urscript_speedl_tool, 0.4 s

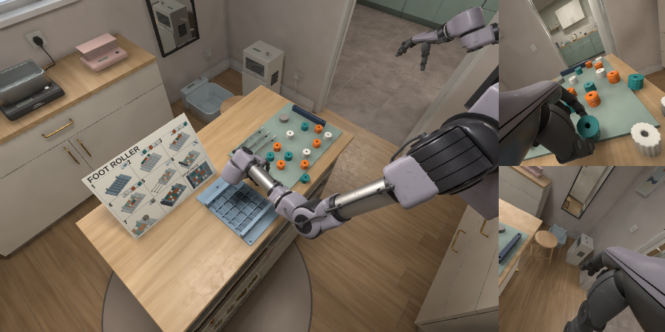R 658 637 986, 0 100 0, -50 0 86, 96, tips 15 -12 123, 26 105 124, 5 106 125, -16 106 122, -40 102 103. L 58 932 624, 27 96 8, -45 20 -87, 18, tips 14 -24 124, 22 -69 125, 5 -44 65, -12 -42 58, -28 -40 53. Base. Camera 1837, 0 81 58, 100 0 0

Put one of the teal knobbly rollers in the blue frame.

speedl(in_tool([0.000, 0.000, 0.000, 0.00, 0.00, 0.00]), a=5) # right
rq_move(0) # right
set_thumb([0.000, 0.000, 0.000]) # right
set_index([0.000, 0.000, 0.000]) # right
set_middle([0.000, 0.000, 0.000]) # right
set_ring([0.000, 0.000, 0.000]) # right
set_little([0.000, 0.000, 0.000]) # right
speedl(in_tool([-0.079, -0.077, -0.010, -0.17, -0.97, 0.20]), a=5) # left
rq_move(247) # left
set_thumb([0.002, -0.010, -0.001]) # left
set_index([0.000, 0.009, -0.003]) # left
set_middle([0.000, 0.000, -0.005]) # left
set_ring([0.000, -0.002, -0.002]) # left
set_little([0.000, -0.002, -0.003]) # left
set_base([0.000, 0.000, 0.000])
